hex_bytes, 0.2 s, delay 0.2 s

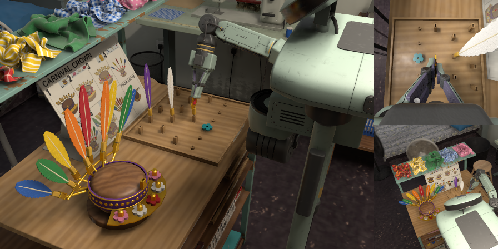R 37 753 1327, -21 88 -43, -90 0 43, 2. Base. Camera 874, 0 56 83, 100 -1 0

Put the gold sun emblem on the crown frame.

88280573C800800800FFF800800800
